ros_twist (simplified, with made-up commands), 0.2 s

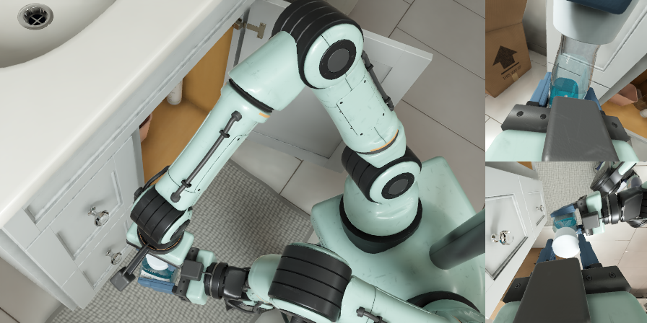R 329 -173 628, 2 0 -100, -71 71 -2, 46. L 344 -187 503, 79 -54 -29, -57 -82 -1, 53. Camera 384 41 1500, -27 -35 -90, -93 35 14

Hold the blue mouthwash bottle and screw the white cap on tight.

right_twist: {linear: {x: 0.000, y: 0.000, z: 0.000}, angular: {x: 0.00, y: 0.00, z: 0.00}}
right_gripper: {position: 0.043}
left_twist: {linear: {x: 0.000, y: 0.000, z: 0.000}, angular: {x: 0.00, y: 0.00, z: 0.00}}
left_gripper: {position: 0.048}
